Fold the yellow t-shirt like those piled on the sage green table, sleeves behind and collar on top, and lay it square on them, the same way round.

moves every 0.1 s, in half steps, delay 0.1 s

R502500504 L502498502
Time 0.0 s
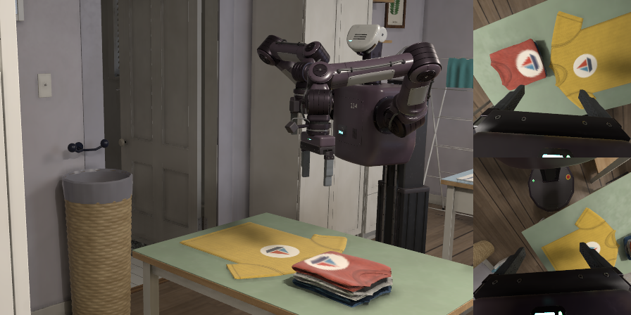C511 R555588797500600500540500408110e532517868 L555601689500600500460500592110e628520707

B502499505
B506498517
R500498502 B512496533
B518494548
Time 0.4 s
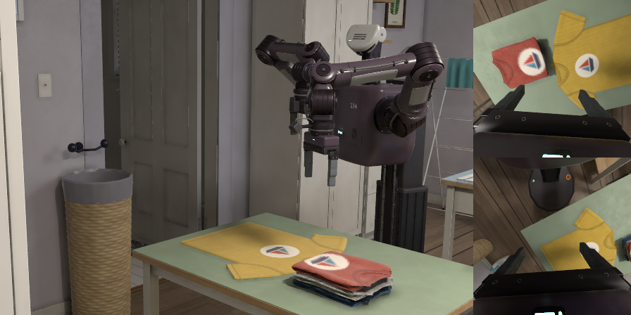C511 R554588795500600500543500410110e530517866 L558601686500600500457500590110e629520707

B523493559
B526493565
B526493567
B524493564
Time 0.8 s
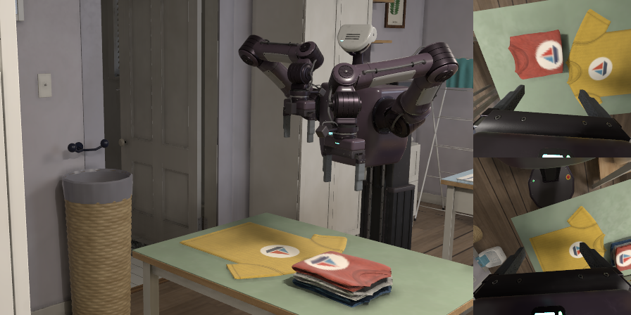C511 R549588780500600500559500419110e514517848 L573602674500600500441500581110e639520707

B522493557
B518494547
B512496533
R500500504 B506498516
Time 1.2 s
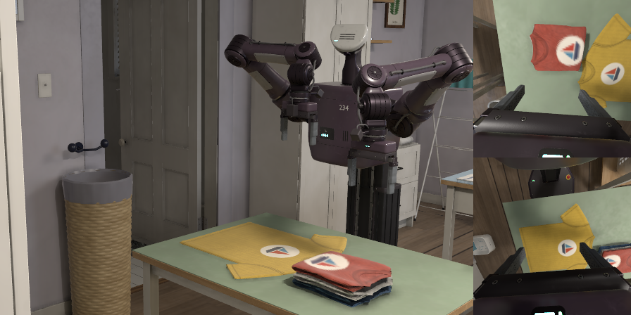C511 R549588767500600500571500430110e502517826 L589602666500600500429500570110e650520710

hold
hold
hold
hold
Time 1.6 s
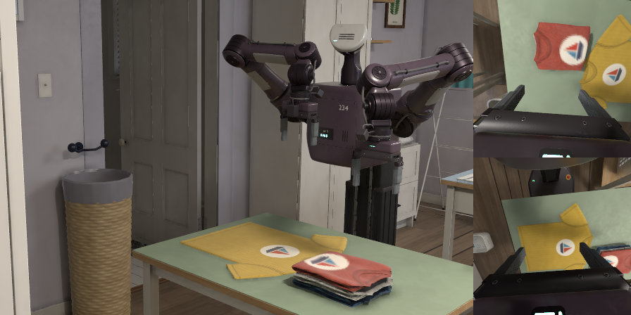C511 R549588766500600500572500431110e500517823 L591601666500600500428500569110e651520710

L498500502
hold
hold
hold
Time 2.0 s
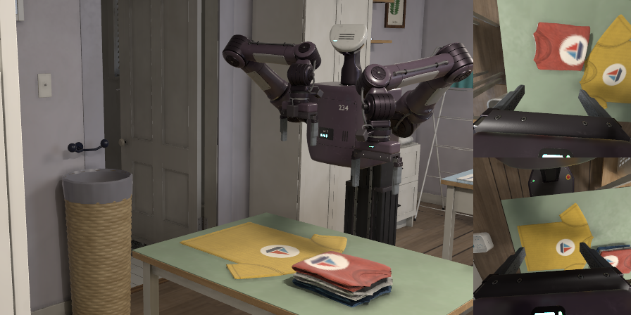C511 R549588766500600500572500431110e500517823 L591602666500600500428500569110e651520710

hold
L502498502
L504496500500498502500
L510494499
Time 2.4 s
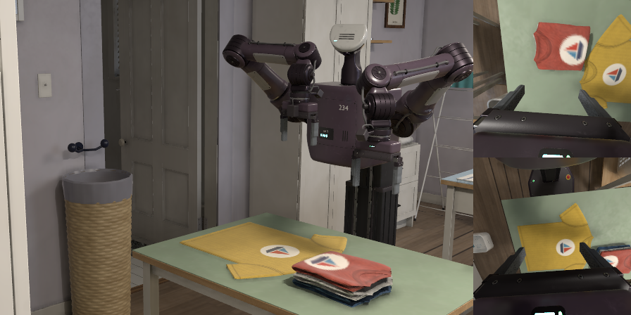C511 R549588766500600500572500431110e500517823 L591601666500600500428500569110e651520710

L516490497500496504500
L520488496501494506500
L525488494501494508500e521500508
L529488492501494508500e525500510
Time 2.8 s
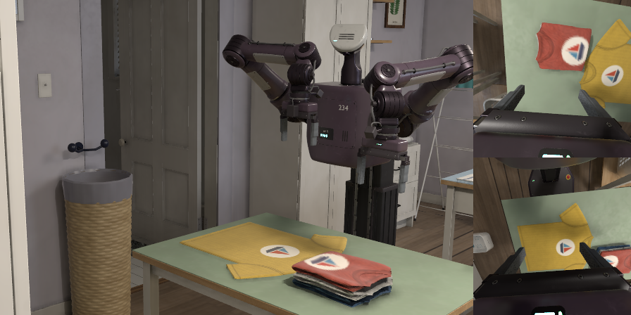C511 R549588766500600500572500431110e500517823 L595600664496600501426496567110e655521711

L531488493501492510500e529506508
L533488493503492512500e535512509
L535490495503492514500e539516509
L534492497505492514500e541518509
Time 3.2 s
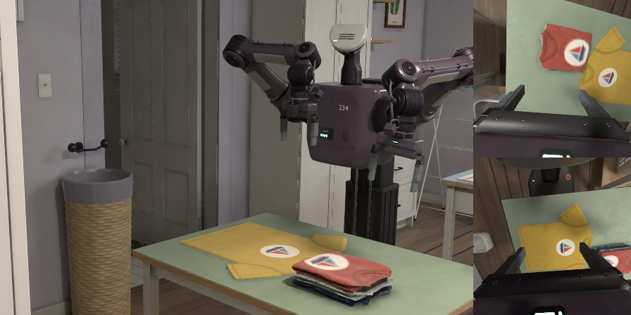C511 R549588766500600500572500431110e500517823 L602597662487599502423488562110e663522713

L532496501505492516500e541522509
L530500502506492519500e543528512
L526502506506494521500e543534510
L519506508508496523500e542540507
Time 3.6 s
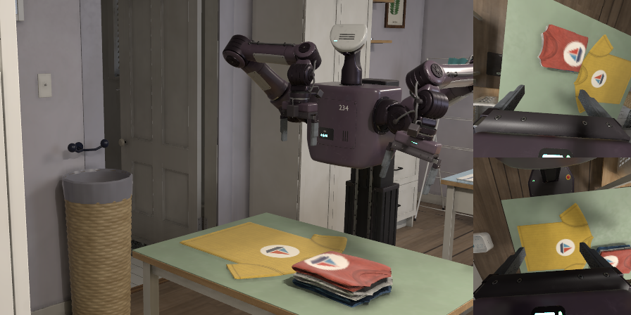C511 R549588766500600500572500431110e500517823 L609597661473596506422475557110e674528716

L513510511510498523500e538544505
L503514514510500525500e536550503
L492514519510502527500e532554501
L482516523510506527500
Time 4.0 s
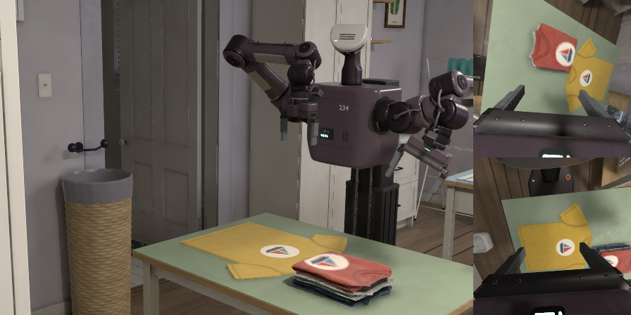C511 R549588766500600500572500431110e500517823 L610600663456589512428456553110e683538718

L470516526510508529500
L459518529512510529500e509566487
L449520532510516529500e500570480
L441522533508518527500e490570475
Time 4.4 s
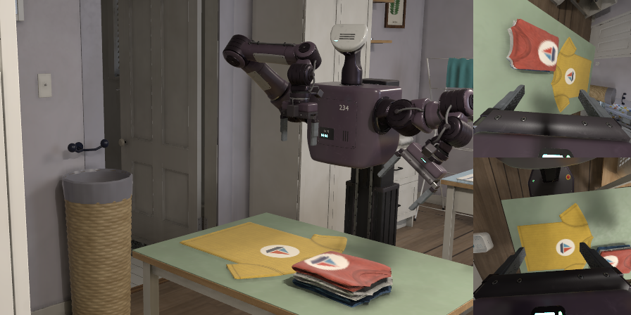C511 R549588766500600500572500431110e500517823 L603604668439576523443438554110e688551717

L433522539506522527500e480568470
L424526542504526524500e471568467
L416526545500528522500e459560462
L412526549499530518500e447550461
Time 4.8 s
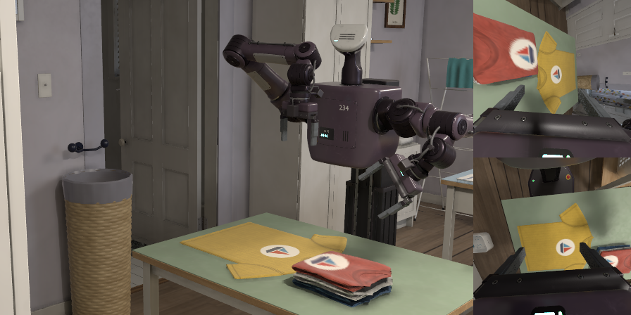C511 R549588766500600500572500431110e500517823 L587610676431562538467426559110e684566711

L409526555495534516500e437540459
L407524559491536513500e427532456
L411520563487538511500e423518458
L416514563483540509500e417508461
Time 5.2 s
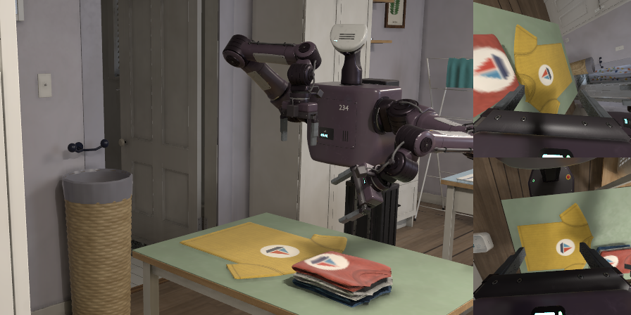C511 R549588766500600500572500431110e500517823 L567616687436556553492427568110e671575702

L423510562479540508500e418494467
L431510559478540504500e414478469
L439508553476538502500e416468475
L448508546474538500500e419460481
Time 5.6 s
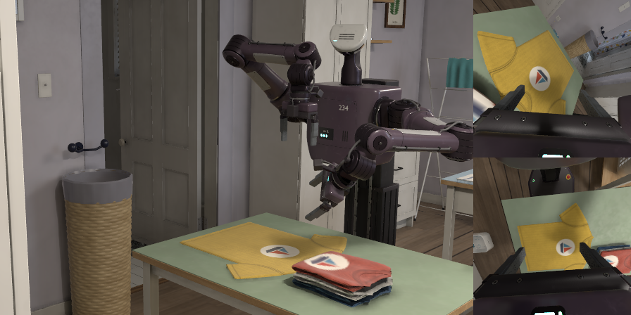C511 R549588766500600500572500431110e500517823 L550619700452562561518438577110e653573695

Re500502498 L459508539470536500500e423452488
L468506527468534497500e426446494
L477504516468532495500e428442500
L484506505466530493500e435442505
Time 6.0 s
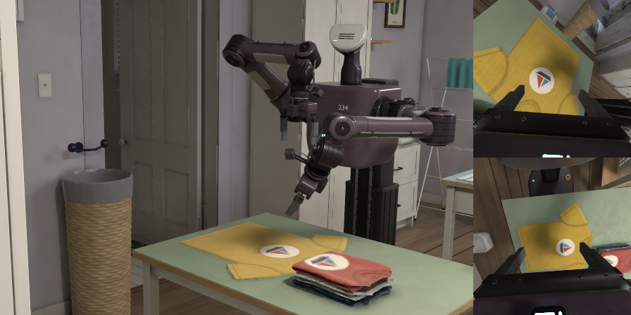C511 R549588766500600500572500431110e500516823 L542621707469576557539456581110e637563692

L488500495466528493500e443434511
L493496485466526493500e449436516
L498492478466522493500e454438520
L500488472466520493500e458442523
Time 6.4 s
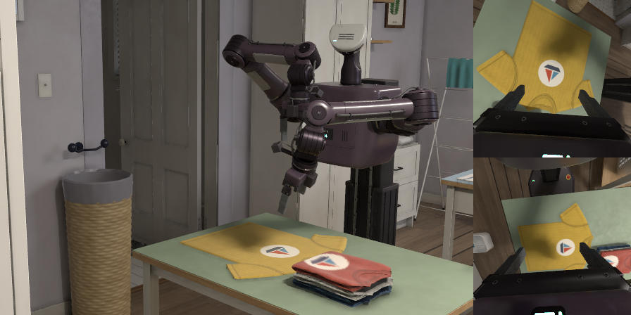C511 R549588766500600500572500431110e500517822 L539621704483590541555474580110e625549694

L503484468469518491500e462446525
L505482466471514492500e466450525
L507480464473512492500e472456526
L509478467476512494500e476460526
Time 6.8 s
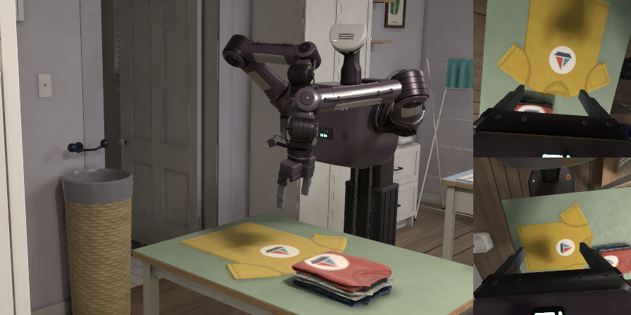C511 R549588766500600500572500431110e500517822 L540618697493598521563488577110e618537699

L509478469478510494500e480464524
L508478473480506494500e480470520
L506480476484504495500e483478517
L505484482488504497500e485484515
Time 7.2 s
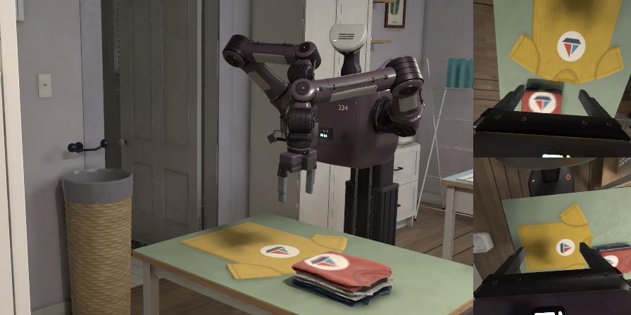C511 R549588766500600500572500431110e500517822 L542613689498600506568497573110e615529704

L505486486492504497500e489488511
L504492494494502498500e489494507
L502494498
L502498502
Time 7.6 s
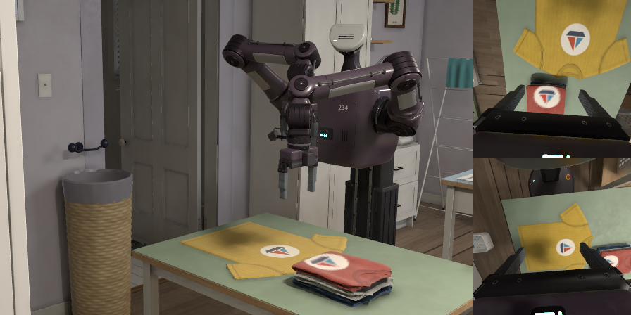C511 R549588766500600500572500431110e500517822 L542611687500600500569500572110e614526706

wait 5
L502498504
hold
L502496504
hold
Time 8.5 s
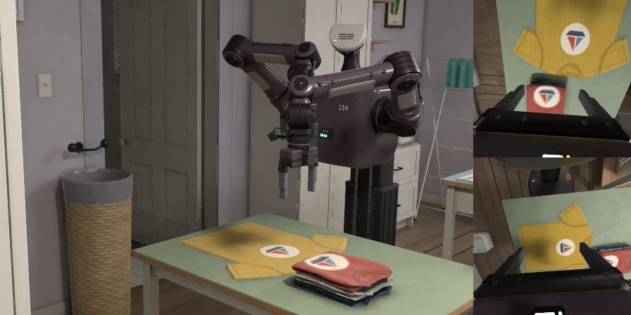C511 R549588766500600500572500431110e500517822 L542611687500600500569500572110e614526706

hold
R490502501500504500460 L502502502500500500460
R480506498500508500460e499496514 L502504502500500500460
R470508498500510500460e500490522 L500506502500500500460
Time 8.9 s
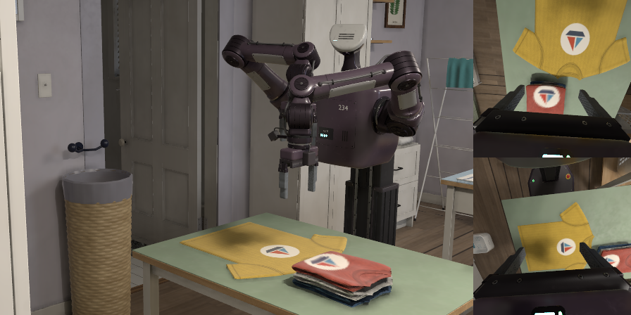C511 R547588766500600500571500429110e500517823 L543611687500600500569500572110e614526706

R462510497500514500500e502488526 L500506504
R452512494500518500460e502488528 L500508504500500500460
R442516493500522500466e506486529 L500512502500500500470
R434520493498526502500e506486527 L498516502
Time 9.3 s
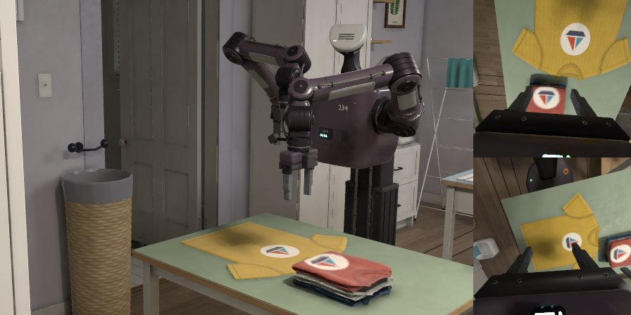C511 R538591764500600501562500421073e501514828 L542613687500600500569500572068e614527706

R429524490498528502500e508488523 L498518502
R421528487500532500500e503496512 L500520502
R417532487500534500500e488510501 L500522502
R417536489498536500500e478520494 L498524502
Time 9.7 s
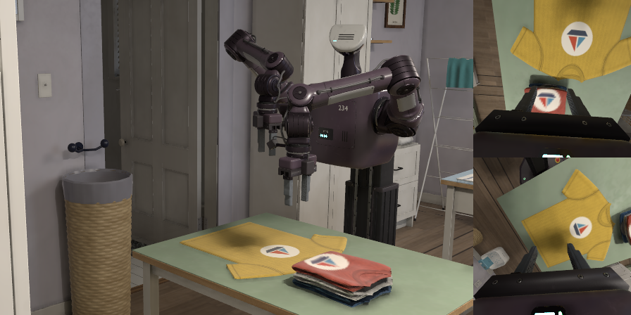C511 R521597761500600501542500409060e502512833 L542617687500600500569500572060e613529705

R419540489500538502500e477526490 L498528502
R423540490500538502500 L500528504
R427542490500538502500 L502528502
R431544490500538502500 L502528502
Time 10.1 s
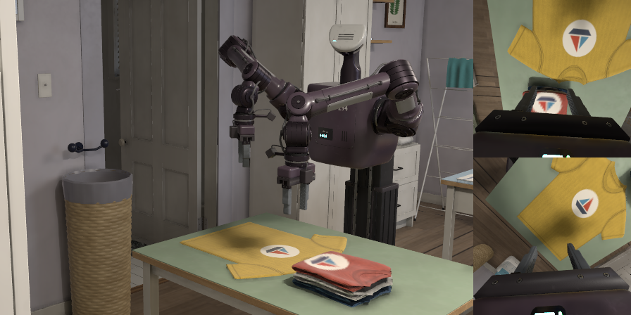C511 R503606758501600501515500401060e497517832 L541624687500600500569499572060e612531704

R437544491500538500500 L500530502
R441544491498538500500 L500532502
R444546493498538502500 L500532502e491530489
R450548494500536502500 L500532502e493532487
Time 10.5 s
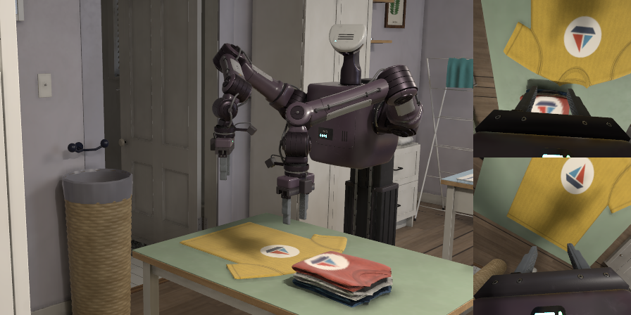C511 R489616756501600500485500401060e492524829 L541631687500600500569499572060e611535702

R456548494500536502500e480542478 L502532502
R462548493500538502500e482544480 L502532500
R466550495498538500500e486540481 L502532502
R470550498498538500500 L502532502
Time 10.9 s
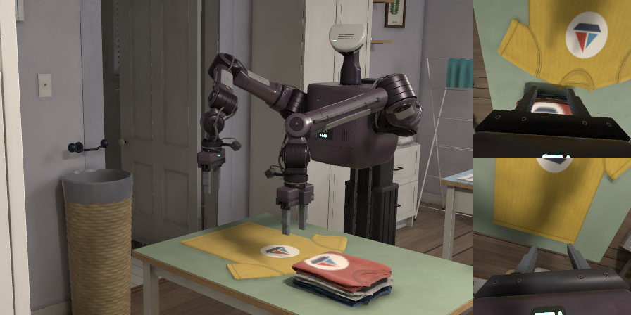C511 R479627754500600500458500409060e488532826 L541638687500600500569499572060e610541700

R476552498500538500500 L502536502
R484552497500536502500 L502538502e493538491
R488552497500530502500 L502538502
R492554499500518500500e489544487 L502538500
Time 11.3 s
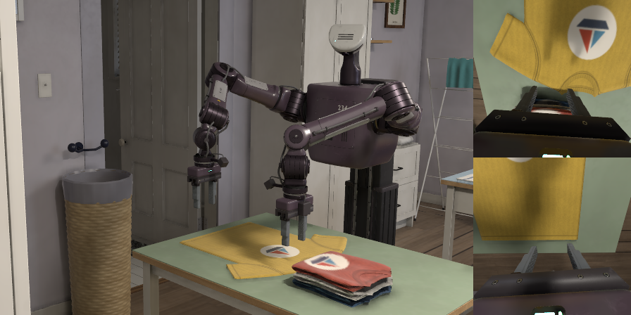C511 R474639754500600500434500424060e486540823 L541647687500600500569499572060e609546699

R494554501e489548487 L502538500
R496552502 L502536502
R496550500498500502500 L502532502
R500546500 L502528502
